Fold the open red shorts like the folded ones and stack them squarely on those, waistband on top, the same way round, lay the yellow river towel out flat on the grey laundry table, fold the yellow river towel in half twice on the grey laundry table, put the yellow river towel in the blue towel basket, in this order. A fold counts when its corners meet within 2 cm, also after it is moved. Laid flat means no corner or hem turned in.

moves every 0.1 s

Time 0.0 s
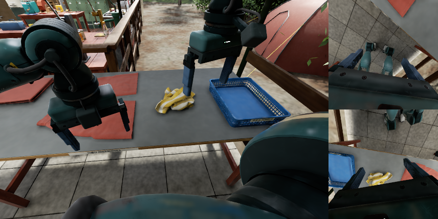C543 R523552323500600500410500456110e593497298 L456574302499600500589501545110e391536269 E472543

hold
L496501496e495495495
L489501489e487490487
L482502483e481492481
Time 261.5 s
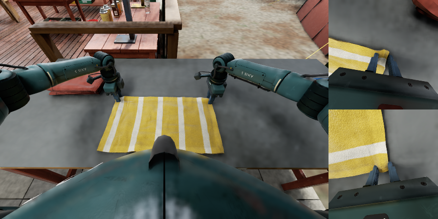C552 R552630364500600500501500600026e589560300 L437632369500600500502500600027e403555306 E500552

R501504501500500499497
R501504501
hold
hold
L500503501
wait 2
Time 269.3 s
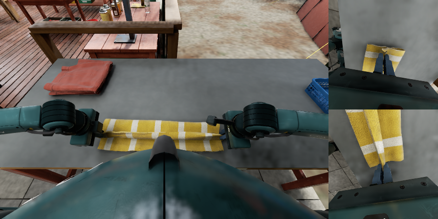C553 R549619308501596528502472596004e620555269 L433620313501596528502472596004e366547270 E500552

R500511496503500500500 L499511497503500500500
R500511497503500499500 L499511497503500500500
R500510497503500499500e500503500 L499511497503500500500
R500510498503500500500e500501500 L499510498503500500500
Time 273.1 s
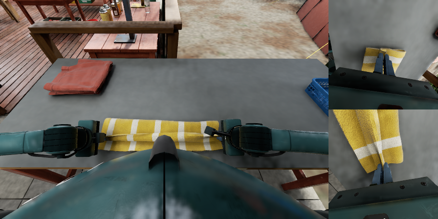C553 R549625311501588547502453588004e620559266 L433627313501588547501453588004e365552266 E500552

R501493504499500500500 L500495503
R500491505 L500493504499500501500
R500491506498501500500 L499493504498500501500e500494504
R500491506498501500500 L500492504e500493504
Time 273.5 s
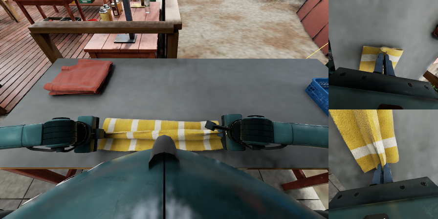C553 R549621313501589545502455589004e620558267 L433623314501590544501456590004e366551267 E500552

R500490507498500500500 L500491505498500500500
R500489508498500499500 L500491505497501500500
R500489509497500500500 L499491506
R500489509497500500500 L499491507498500501500
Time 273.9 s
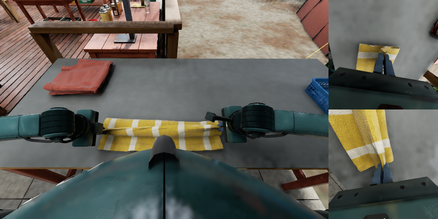C553 R549617316501591542502458591004e619556269 L434620316501591542502458591004e366548268 E500552

R500488509497500500500 L500491507497500501500
R500488509497500500500 L500490508497500501500
R500488511497500500500 L500489508497500500500
R500487513497501500500e496491510 L500489509496500500500
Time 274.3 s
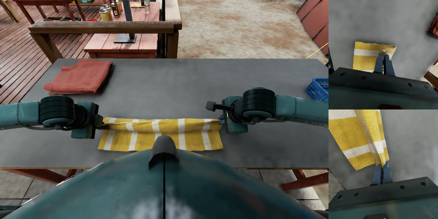C553 R549612321501593537502463593004e618554272 L434615320501593537502463593004e366547270 E500552

R500486515496501500500 L500488511496500500500
R500486518496500500500 L501488513496500500500
R500486519496500500500 L501487514496500500500
R500486518496500500500 L500488514496500500500
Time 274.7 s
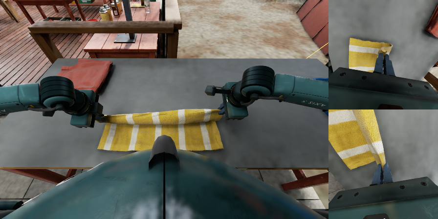C553 R549605328501595532502468595004e616550276 L434610325501595532502468595004e368544274 E500552

R501488516496500500500 L500490513496500500500
R501491513496500500500 L500492510496500500500
R501495509496500500500 L500495506497500501500
R500499501500500500500 L500499501500500501500
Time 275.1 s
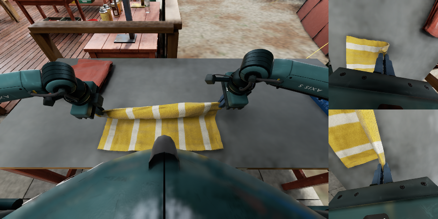C553 R550602333501596527502473596004e614548280 L434607329500596527502473596004e370543277 E500552

R500503493504500499500 L499503495503500500500
R500507484505500499500 L499506488505500500500
R500509480505500500500 L499508485506500500500
R500511480506500500500 L499510484505500500500
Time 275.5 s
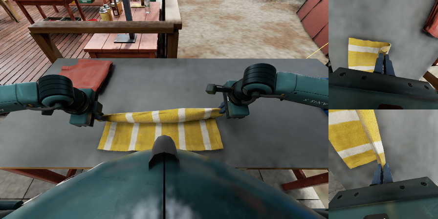C553 R549604328501594533502467594004e616550277 L434609325500594533502467594004e368544273 E500552

R500512482506500500500 L499511485505500500500
R500512484505500500500 L499511487505500500500
R501511486504500500500 L499510489504500500500
R501512487503500500500 L499510490503499500500
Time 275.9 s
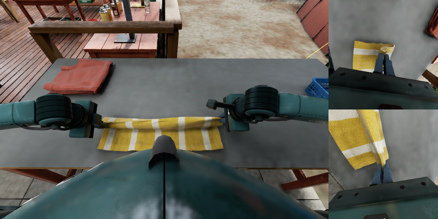C553 R549610320501591541502459591004e619552272 L434614319501592540502460592004e366546269 E500552

R501513488503500500500 L500511491504499500500
R501512490504500500500 L500511492504500500500
R501512491504500500500 L499511492503500500500
R500512492 L499510493502500501500e500502499
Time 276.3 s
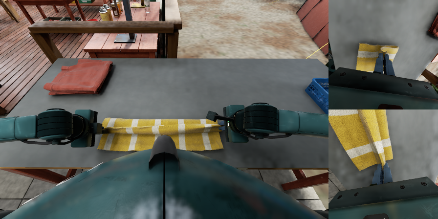C553 R549615316501589545502455589004e620555269 L433619315501590544502456590004e365549267 E500552

R500512493502500500500 L499510494502500501500e500501500
R500511494 L500509496502500500500
R501511494501500499500 L500509496
R501510495 L499509496
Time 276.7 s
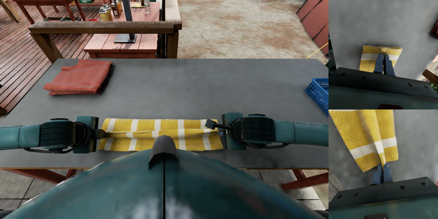C553 R549620313501589546502454589004e620557267 L434623313501589546502454589004e365550267 E500552

R501510496501500500500 L499508497
R500509497 L499508497501500500500
R500508497 L500507498
R500505498
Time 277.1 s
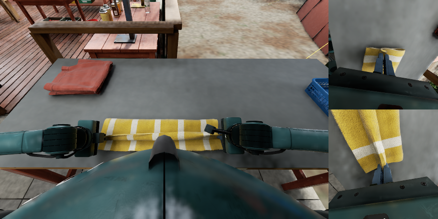C553 R549624312501588547502453588004e620559267 L434626312501588547502453588004e365551266 E500552

hold
hold
R501500500498500499539 L499500500498500501540
R501500500495500499500 L499500499495499501500
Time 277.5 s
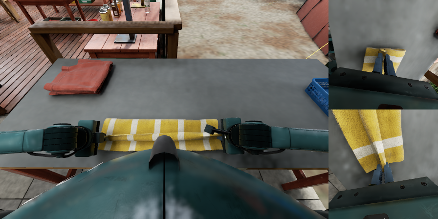C553 R550624312502589545501455589012e619559267 L433626312500589545502455589012e366551267 E500552

R500500500492500500500 L500500499492499500500
R499500499491500501500 L501500499491500499500
R499500499490500500500 L501500499490500500500
R499501499490500500500 L500500499490500500500
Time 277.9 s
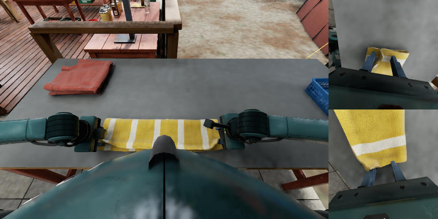C553 R549624311501595532501468595043e619558269 L433626312500595532502468595044e366550269 E500552

R500501499491500500500 L500500499491500500500
R500500499493500500500e498496506 L500500499493500500500
hold
hold
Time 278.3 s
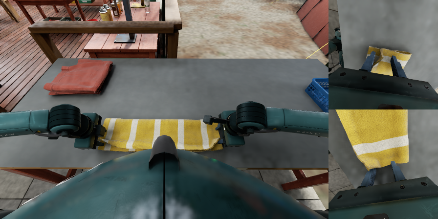C553 R549624311501597525501475597043e618556272 L433626312500597525502475597044e367549271 E500552

hold
R500501497498500500500 L500501497498500500500
R500501495496500500500 L500501495496500500500
R500501494495500500500 L500501493496500500500
R500501493495501500500 L500501492495500500500
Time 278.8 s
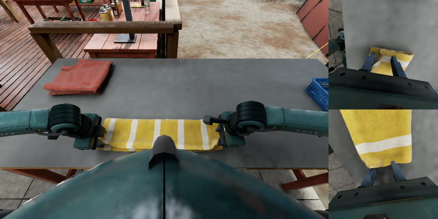C553 R549625310501598521501479598043e618556272 L433626310500598521502479598044e367549271 E500552

R500501491495501501500 L500502490494500500500
R500501489494500501500 L501501490494500500500
R500502487493500500500 L501501488494500500500
R500501486493500500500 L500500487493500499500
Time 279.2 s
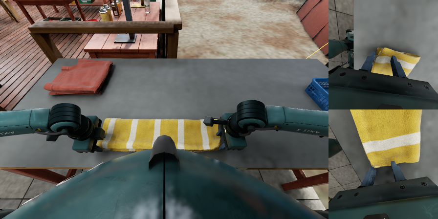C553 R549625305500599512502488599043e618556272 L433627305500599512502488599044e367549272 E500552

R499501483493500500500 L499501485493500499500
R500500480494500500500 L500500484494500500500
R500500476496500500500 L500500480495500500500
R500500474497500500500 L500500479497500500500e498497495
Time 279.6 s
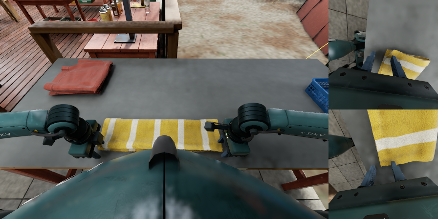C553 R549625298500600504502496600043e619556270 L433627299500600504502496600044e367549270 E500552

R499499478497500500500 L500499481497500500500
R500496484497500500500 L500496487
R500487490 L500488491
R500478494 L500479494499500500500
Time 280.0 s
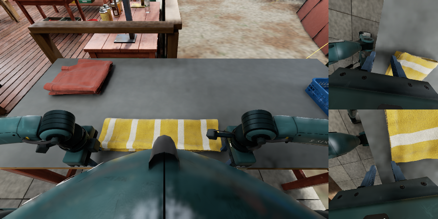C553 R549624289500600500502500600043e620556268 L433626292500600500501500600044e365548267 E500552

R500476499 L500475498
R500478502e501489502 L500477501
R500479505e500488504 L501480504
R500481507 L502481507
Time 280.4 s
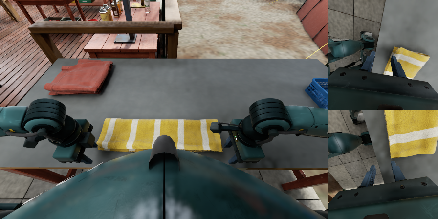C553 R549614289500600500502500600043e621551268 L433616292500600500501500600044e364544266 E500552

R500483510 L503482509
R500484512 L503484511
R500485514 L503486513
R500487515 L504487514
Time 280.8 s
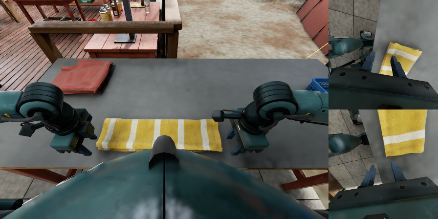C553 R549606294500600500502500600043e620548270 L435608297500600500501500600044e366542269 E500552

R500489515 L504488514
R500490514 L504489514
R500492514 L503491513
R500493512 L503492512
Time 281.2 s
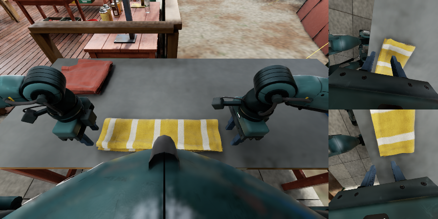C553 R549602299500600500502500600043e619547273 L436604302500600500501500600044e367541273 E500552

R500496508
hold
L500500500500501500500
hold
